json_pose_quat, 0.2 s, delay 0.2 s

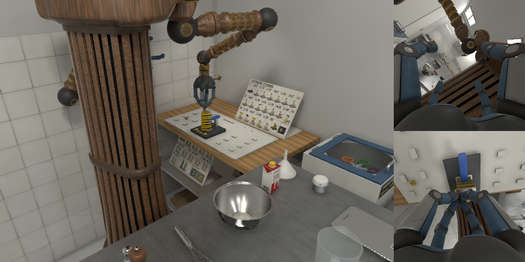R 466 -127 1058, 0 0 -100, -96 -28 0, 13, tips 0 -17 179, 17 0 179, 0 16 179, -17 0 179. L 258 93 1385, -25 -92 30, 38 19 90, 138, tips 0 79 179, 78 0 179, 0 -79 179, -78 0 179. Base. Camera -1030 -998 1714, 76 48 -44, 52 -85 -2
{"right": {"position": [0.466, -0.127, 1.058], "rotation": [0.001, 0.799, -0.601, 0.002], "gripper": 0.013, "thumb": [0.000, -0.017, 0.179], "index": [0.017, 0.000, 0.179], "middle": [0.000, 0.016, 0.179], "ring": [-0.017, 0.000, 0.179]}, "left": {"position": [0.258, 0.093, 1.385], "rotation": [0.772, 0.590, 0.017, -0.235], "gripper": 0.138, "thumb": [0.000, 0.079, 0.179], "index": [0.078, 0.000, 0.179], "middle": [0.000, -0.079, 0.179], "ring": [-0.078, 0.000, 0.179]}, "base": [0.000, 0.000, 0.000]}

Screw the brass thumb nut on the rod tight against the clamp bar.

{"right": {"position": [0.467, -0.127, 1.046], "rotation": [0.002, 0.856, -0.516, 0.003], "gripper": 0.014, "index": [0.017, 0.000, 0.180], "ring": [-0.016, 0.000, 0.179]}, "left": {"position": [0.258, 0.094, 1.385], "index": [0.079, 0.000, 0.179], "ring": [-0.079, 0.000, 0.179]}}
